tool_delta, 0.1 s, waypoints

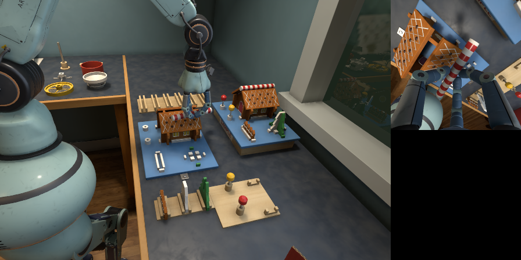R 13 395 641, 0 100 0, 44 0 -90, 15, tips 0 -21 147, 10 9 144, -9 9 144. Base. Camera 532, 3 58 81, 100 -5 0

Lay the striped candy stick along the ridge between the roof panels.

R480440495501500521486t500511495i496494497m505493496 B500500500
